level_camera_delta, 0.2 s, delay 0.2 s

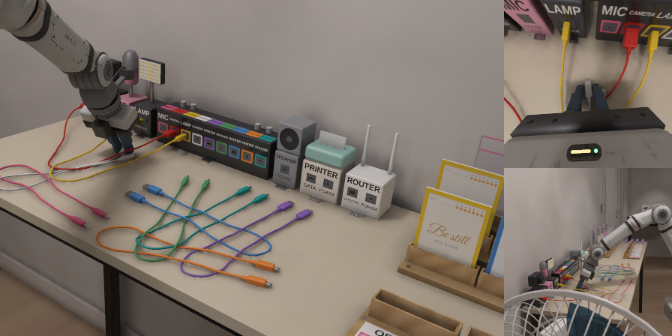R -248 493 1154, 18 88 43, 93 0 -37, 20. Camera 508, 3 41 91, 100 -8 0

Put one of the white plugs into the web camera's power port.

R500501499499500501480
